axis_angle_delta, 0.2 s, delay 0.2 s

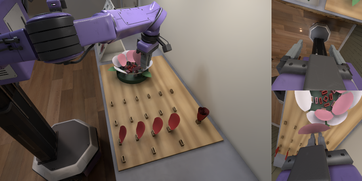R 593 -189 157, -7 10 -99, 81 59 0, 13. L 270 107 257, 0 0 -100, 0 -100 0, 94. Base. Camera 387 -716 557, 21 68 -71, 95 -30 -1

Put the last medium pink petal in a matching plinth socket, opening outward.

right position: -1.8 5.0 0.0; rotation: 0.00 0.01 1.00 37.4; gripper: 1.0
left position: 0.0 0.0 0.0
base: 0.0 0.0 0.0
